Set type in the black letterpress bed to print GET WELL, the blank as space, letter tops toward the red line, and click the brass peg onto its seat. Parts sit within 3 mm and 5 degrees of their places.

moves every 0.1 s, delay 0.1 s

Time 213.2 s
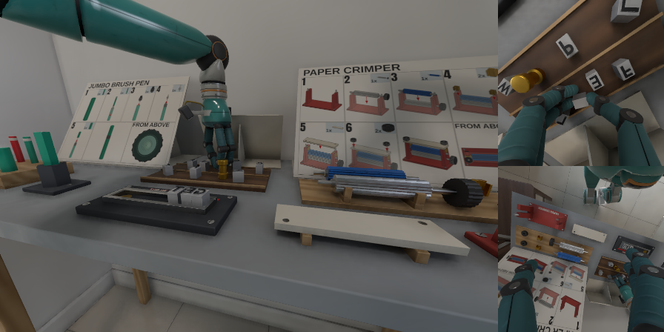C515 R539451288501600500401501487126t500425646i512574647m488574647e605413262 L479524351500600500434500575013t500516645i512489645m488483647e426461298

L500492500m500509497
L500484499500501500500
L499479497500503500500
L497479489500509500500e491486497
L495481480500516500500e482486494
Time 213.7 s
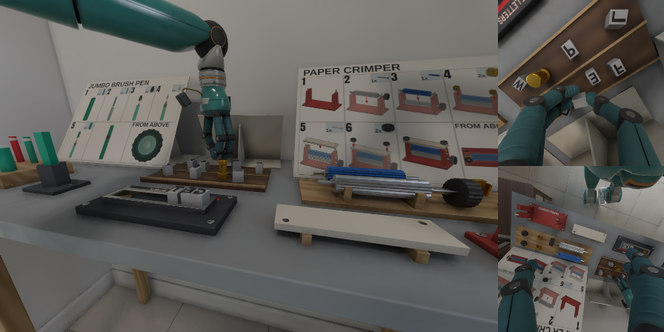C515 R539451288501600500401501487126t500425646i512574647m488574647e605413262 L479517350500600500437500578012t500515645i512490644m488483647e426459298

L492488469500525500500e474490492
L489494460500532500500e469494490
L488498455500536500500e466496487
L488499452500539500500
L487500451499540500500
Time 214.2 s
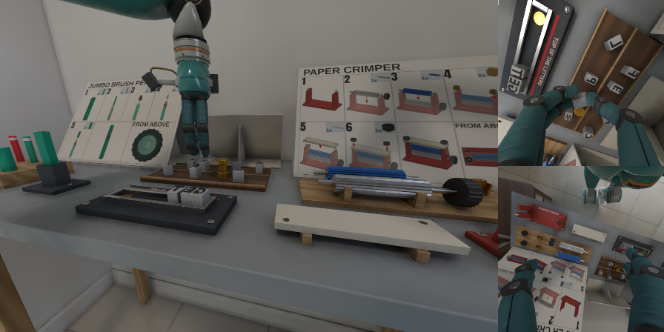C515 R540452288501600500401501487126t500425646i512574647m488574647e605415262 L473513326500600501496499600012t500515645i512490644m488483647e408454290

L488500453499538500500
L490502460499533501500
L492505468499527501500e485499491
L495510479499517500500
L497515489499509500500
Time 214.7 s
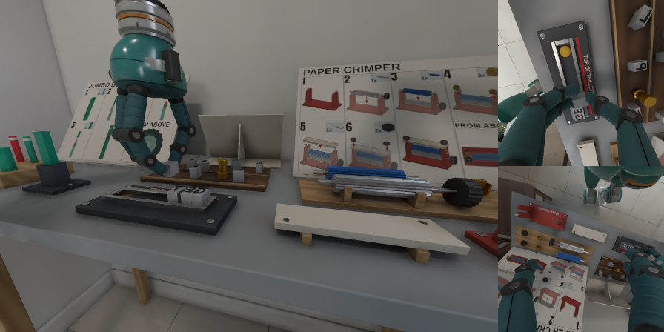C515 R540452288501600500401501487126t500425646i512574647m488574647e605415262 L468515307500600501548499588012t500515645i512490644m488483647e398455284

L499514496499504500500
L500510499
L500505500
hold
hold
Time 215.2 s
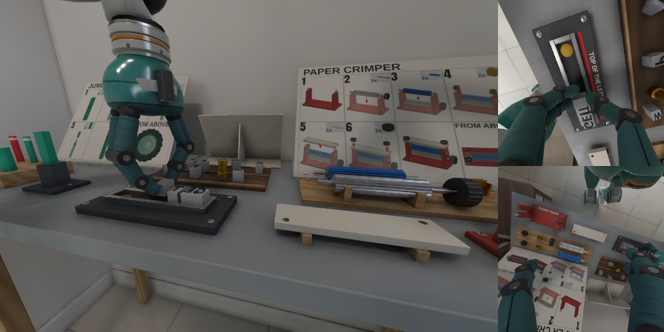C515 R539452288501600500401501487126t500425646i512574647m488574647e605415262 L468520305500600500553500585012t500515645i512490644m488483647e397458284

hold
L499502500t500494498m500511496
L498503501
L499504501501501500500
L500505500
L502503499500500500500
L503501499
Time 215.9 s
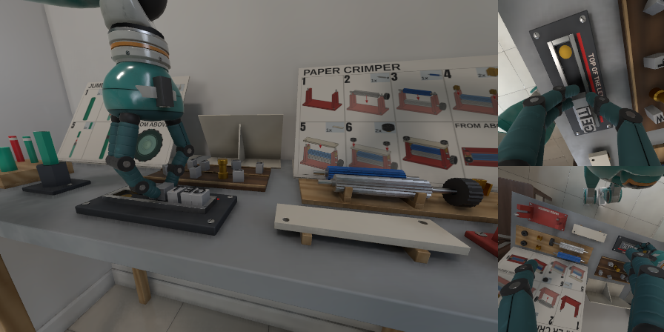C515 R540452288501600500401501487126t500425646i512574647m488574647e605415262 L468522305500600501554499584012t500515645i512490644m488483647e396459284

L503500499
L503500499
L504500499
L504500500
L502500500
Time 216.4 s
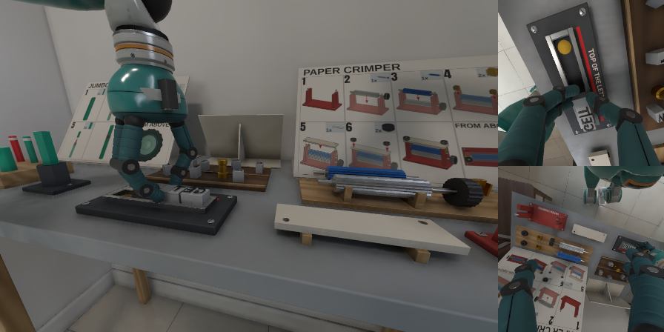C515 R539452288501600500401501487126t500425646i512574647m488574647e605415262 L469523305500600501553499585012t500515645i512490644m488483647e398459285

hold
hold
L501499500t500495499m500509497
L501498500t500498499m500503499
L500495500t500501500i500499500m500499500
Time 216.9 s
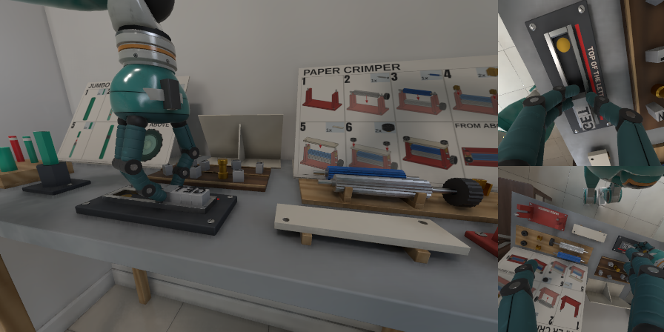C515 R539452288501600500401501487126t500425646i512574647m488574647e605415262 L470523305500600501553499585012t500516645i512490644m488483647e398459285

L500491500t500502500i500498500m500498500
L502485501500496500500t500503500i500496500m500497500
L503481503500491500500t500504500i500495501m500496500
L506484507500481500500t500509500i500488501m500493500
L510489511500471500500t500508500i500489502e512490506
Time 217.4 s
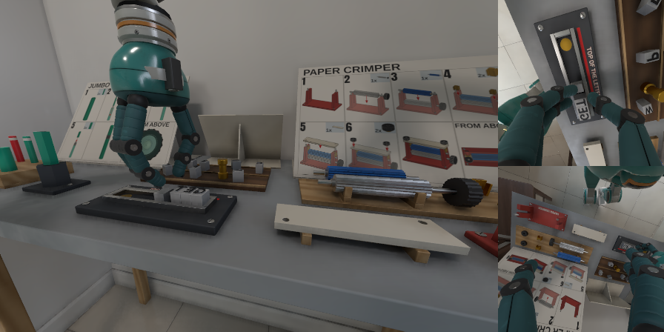C515 R540452288501600500401501487126t500425646i512574647m488574647e605415262 L471515306500600501544499590021t500520645i512485645m488478647e400455285

L513495514499461500500t500506500i500491501e516492508
L515498517500454500500i500495501e518495509
L516500517500452500500e519498510
L516501517500451500500e519498509
L516501518500451500500i500499500e519497508
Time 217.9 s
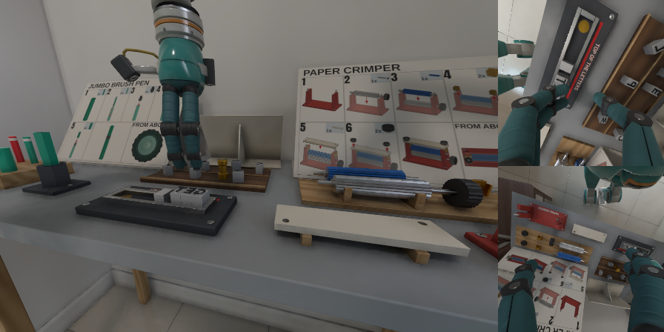C515 R539451288501600500401501487126t500425646i512574647m488574647e605413262 L478512315500600500467500594036t500527645i512474647m488474647e409452291

L516499518501450500500e521495507
L516500517500450500500e521496507
L517500517500450500500e520497506
L516500517501452500500e519497505
L515501516501454500500e519499505
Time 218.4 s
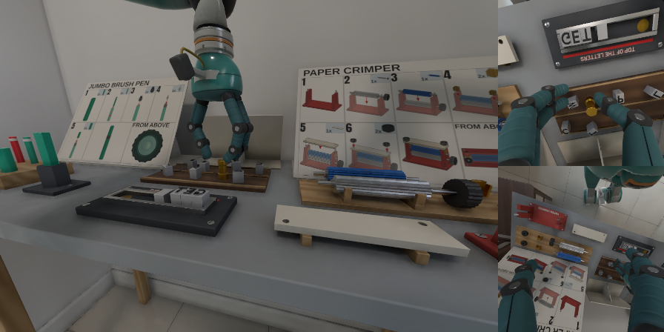C515 R539451288501600500401501487126t500425646i512574647m488574647e605413262 L487512324500600500407500536037t500527645i512474647m488474647e418450295

L513500514500460500500e518498504
L510499511500469500500
L506501507501480500500
L503502503501490500500
L501502502
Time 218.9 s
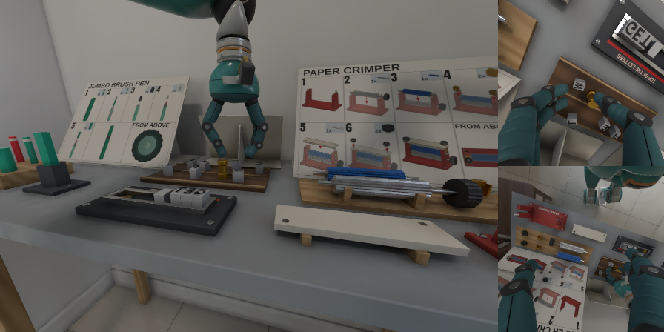C515 R539451288501600500401501487126t500425646i512574647m488574647e605413262 L493513331500600500404500471037t500527645i512474647m488474647e427449297

L500502501
hold
hold
hold
L500507499500499500500t500492500i500508500m500509500
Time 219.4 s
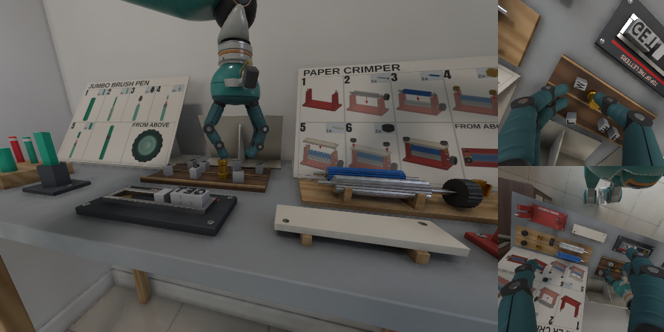C515 R539451288501600500401501487126t500425646i512574647m488574647e605413262 L493513331500600501405500469037t500527645i512474647m488474647e427450297

L500514499500498499500t500488500i500512500m500513500
L500520499t500494500i500505500m500505500
L500521500t500496499i500504499m500504499
L501516500t500497500i500503500m500504499
L501508500t500497499i500502499m500503499
